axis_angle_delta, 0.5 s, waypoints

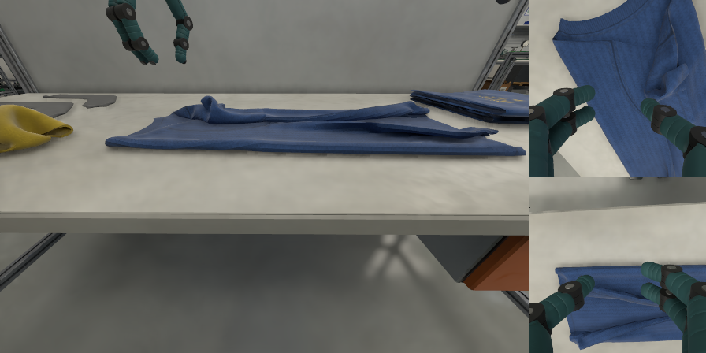R 399 -246 991, 0 -1 -100, 1 100 -1, 45, tips 0 -32 146, 12 30 147, -12 31 147. L 560 166 940, -1 0 -100, 87 -49 0, 44, tips 0 31 146, 12 -30 147, -12 -30 147. Base. Head 0 32. Camera 185 0 933, 85 0 -53, 0 -100 0

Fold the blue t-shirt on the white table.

right position: 0.0 0.0 0.0; gripper: 4.5; thumb: 0.0 0.0 0.0; index: 0.0 0.0 0.0; middle: 0.0 0.0 0.0
left position: 5.4 -1.9 -3.0; rotation: 0.00 -0.01 -1.00 33.9; gripper: 4.4; thumb: 0.0 0.0 0.0; index: 0.0 0.0 0.0; middle: 0.0 0.0 0.0
